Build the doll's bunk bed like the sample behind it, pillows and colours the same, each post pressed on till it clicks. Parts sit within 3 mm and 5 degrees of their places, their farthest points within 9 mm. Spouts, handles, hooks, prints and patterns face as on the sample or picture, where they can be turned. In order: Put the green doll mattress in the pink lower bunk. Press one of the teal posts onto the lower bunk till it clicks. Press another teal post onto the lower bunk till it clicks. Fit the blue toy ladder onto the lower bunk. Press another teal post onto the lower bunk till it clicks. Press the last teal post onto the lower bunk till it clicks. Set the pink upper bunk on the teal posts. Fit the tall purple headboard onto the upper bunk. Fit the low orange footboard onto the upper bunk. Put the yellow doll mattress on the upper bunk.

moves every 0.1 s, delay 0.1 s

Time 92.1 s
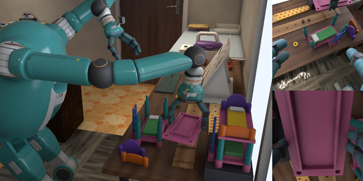C522 R543612477493600495411496545095t500443646i512555647m488554647e474563466 L490571541552572454433500426099t500559646i512442646m488442647e466517642

R481466518495500510500
R475474522494493511500
R473484530493488509500e500489504
R474491538494487506500e499485499
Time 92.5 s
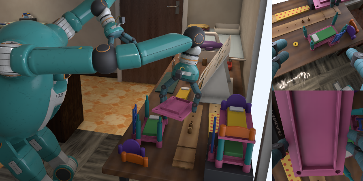C522 R535601485481597488410488542095t500442646i512555647m488554647e475558471 L490571541552572454433500426099t500559646i512442646m488442647e466517642

R475498544497488500500e498486492
R476503546501490494500t500546493i500463496m500463496e496487485
R477503539507493491500e492486475
R477506530512495490500e491493469
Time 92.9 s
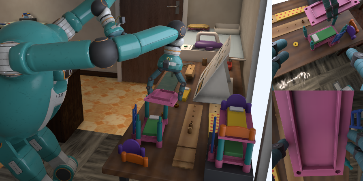C522 R523601505489598483403493525095t500442646i512555647m488554647e473550465 L490571541552572454433500426099t500559646i512442646m488442647e466517642

R480507521513497491500e490500468
R484507514512498493500e491507472
R491513507508499497500e494511481
R496515503504499499500
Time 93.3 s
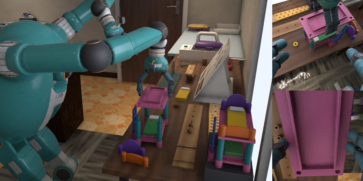C522 R516605511499600498402499521095t500442646i512555647m488554647e470552454 L490571541551572454433500426099t500559646i512442646m488442647e466517642

R499510502
hold
R500500500
hold
hold
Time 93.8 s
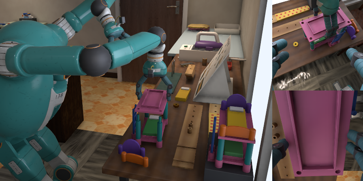C522 R516608512499600499402499520095t500442646i512555647m488554647e470554454 L490571541552572454433500426099t500559646i512442646m488442647e466517642

R500502500
R500504499499500500500
R499506499498499499500
R499506500
R499506500
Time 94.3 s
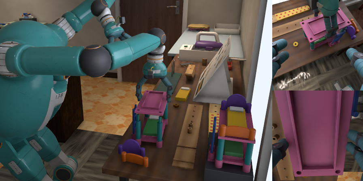C522 R516610512500600498402500519095t500442646i512555647m488554647e470555453 L490571541552572454433500426099t500559646i512442646m488442647e466517642

R500505500
R500505500
R500505500
R500506500
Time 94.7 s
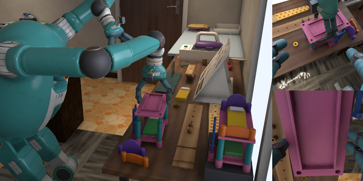C522 R516612512500600498402500519095t500442646i512555647m488554647e470556453 L490571541552572454433500426099t500559646i512442646m488442647e466517642

R500506500
R500506500
R500505500
R500503500
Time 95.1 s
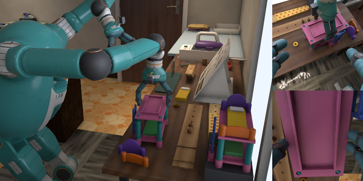C522 R516615512500600498402500519095t500442646i512555647m488555647e470557453 L490571541552572454433500426099t500559646i512442646m488442647e466517642

R500502500499500500500
hold
hold
Rt500538497i500470498m500470498
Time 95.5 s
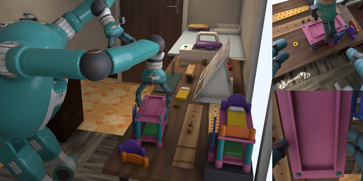C522 R515615512500600498402500519095t500442646i512555647m488555647e470557453 L490571541552572454433500426099t500559646i512442646m488442647e466517642

Rt500515501i500489501m500489501
R501500500t500499500i500501500m500501500
Rt500498500i500502500m500502500
Rt500497500i500503500m500502500
R500500500t500497499i500503500m500503500
Rt500494499i500507500m500507500
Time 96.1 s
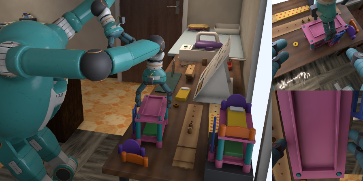C522 R516615512500600497402500519102t500439646i512558647m488558646e470557454 L490571541552572454433500426099t500559646i512442646m488442647e466517642

Rt500496500i500504500m500505500
Rt500499500i500501500m500502500
R500499500t500509501i500496500m500495500
R500494501501500502500t500515500i500489499m500488500
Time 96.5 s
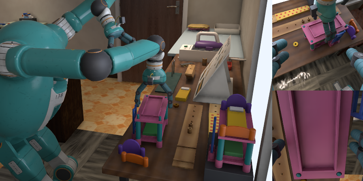C522 R516615512500600497402500519107t500437645i512561647m488562647e470557454 L490571541552572454433500426099t500559646i512442646m488442647e466517642

R501489503502500504500i500489500m500488500
R502490508t500496500i500501500m500499500
R503495512t500500501i500497501m500496501
R504498515t500503501i500496501m500496501
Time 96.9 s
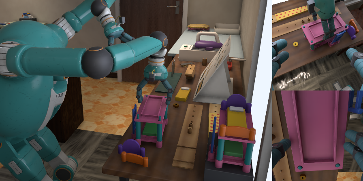C522 R517612515496600499402497519095t500442646i512555647m488554647e471556457 L490571541552572454433500426099t500559646i512442646m488442647e466517642

R504499515t500501500i500498500m500497500
R504499514t500508499i500497499m500497499
R503500513t500503499m500497499
R502503509i500496500m500496500
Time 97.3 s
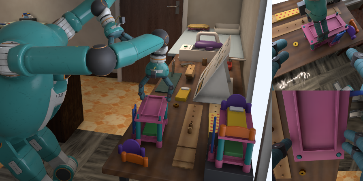C522 R518611521496600499402497519082t500450646i512550647m488549646e473556463 L490571541552572454433500426099t500559646i512442646m488442647e466517642

R501506503t500502500i500495500m500496500
R500507500t500503500
R500509500t500504500
R500511500t500509500i500493500m500492500
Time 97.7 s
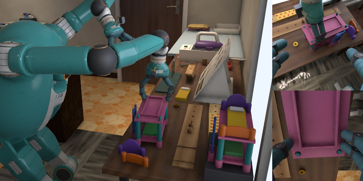C522 R518613522496600499402496519078t500451645i512546647m488547646e473557464 L490571541552572454433500426099t500559646i512442646m488442647e466517642

R500512499t500526497i500480498m500478499
R500512499t500539490i500469494m500467495
R500510499t500531493i500476496m500476496
R500509499t500528494i500478496
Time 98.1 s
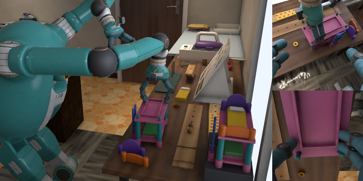C522 R518615522497600499402497519067t500456645i512541646m488541646e473558464 L490571541552572454433500426099t500559646i512442646m488442647e466517642

Rt500521497i500483498m500483498
Rt500514498i500489499m500488499
Rt500510499i500492500m500492500
Rt500507500i500494500m500494500
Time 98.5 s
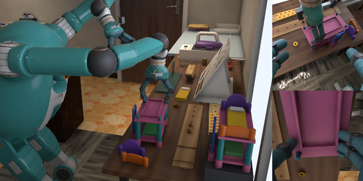C522 R518615522497600499402497519068t500456645i512541646m488541646e473558463 L490571541552572454433500426099t500559646i512442646m488442647e466517642

Rt500506500i500496500m500495500
Rt500504500i500497500m500496500
R501502499t500502500i500498500m500498500
R501493500t500499500i500500501m500500501
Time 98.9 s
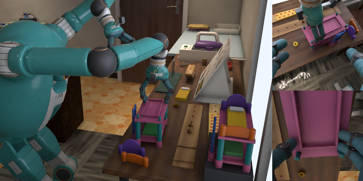C522 R518615522497600499402497519069t500456645i512542646m488541646e473558464 L490571541552572454433500426099t500559646i512442646m488442647e466517642

R501480500t500498500i500501500m500502500
R500466500500499500500t500504500i500497500m500497500
R499460499500494499500t500523497i500484498m500483498
R499458500499487497500t500502500i500498500m500498500
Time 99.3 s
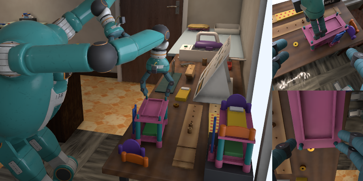C522 R518603522497600499401497516057t500462645i512537646m488537646e473552464 L490571541552572454433500426099t500559646i512442646m488442647e466517642

R499458498498484496500t500503501i500494501m500495501
R497459496498482496500t500506501i500490501m500490501
R494465491498483496500t500511500m500488500
R491471485498484496500t500512500i500488500m500488500e490480484
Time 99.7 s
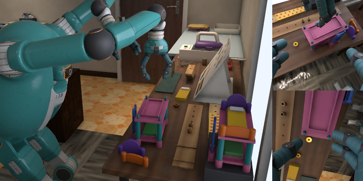C522 R517586520504600496401504491038t500471645i512526647m488526647e471542463 L490571541552572454433500426099t500559646i512442646m488442647e466517642

R487482476498484497500t500510500i500495500m500495500e485480473
R484492469497484497500t500505500i500495500m500495500e483486467
R481501465496483497500t500505499i500495499m500496499
R481505464496482496500t500520492i500483494m500483494
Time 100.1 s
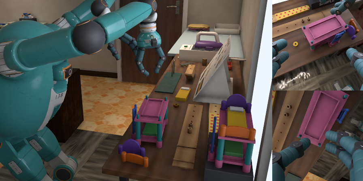C522 R511581507510599493406508466022t500480645i512519647m488519646e464537450 L490571541552572454433500426099t500559646i512442646m488442647e466517642

R481508463496482496500t500504499i500497499m500497499
R481509463496483497500t500496502i500503501m500503501
R481509464495483497500t500490504i500507503m500507503
R481510464495483497500
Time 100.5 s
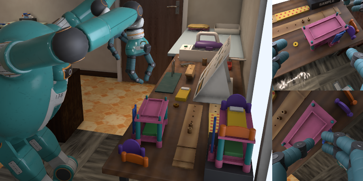C522 R503585492518598491419510442016t500483645i512516646m488517646e454539433 L490571541552572454433500426099t500559646i512442646m488442647e466517642

R481513465495483498500
R482515465494483498500
R484520469494483497500
R486527474493483497500
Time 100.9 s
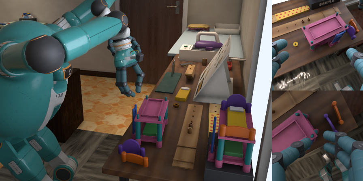C522 R495591477525596489437507423019t500481645i512517647m488518647e440542421 L490571541552572454433500426099t500559646i512442646m488442647e466517642

R490534481493483498500
R495538488493483498500 L500500500
R498540494493484498500
R498539498493485498500
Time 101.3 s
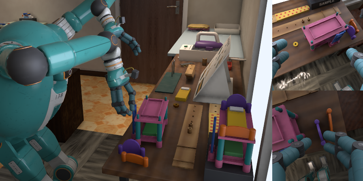C522 R492607471531594486458500409019t500481645i512517647m488518647e434548416 L490571541552572454433500426099t500559646i512442646m488442647e466517642

R499532500494488498500
R500523500496491499500
R500512500498495500500
R500504500
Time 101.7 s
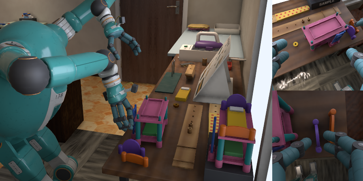C522 R492617471534593485472495404019t500481645i512517647m488518647e435552415 L490571541552572454433500426099t500559646i512442646m488442647e466517642

hold
R500500500
hold
R500506500500499499500
R500513500499498499500
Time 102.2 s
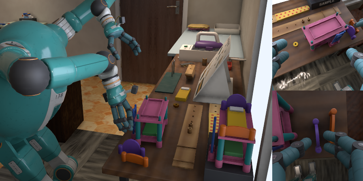C522 R492618471535592485472495404019t500481645i512517647m488518647e435553415 L490571541552572454433500426099t500559646i512442646m488442647e466517642

R501520499499498500500
R503525499
R504524498
R503520498
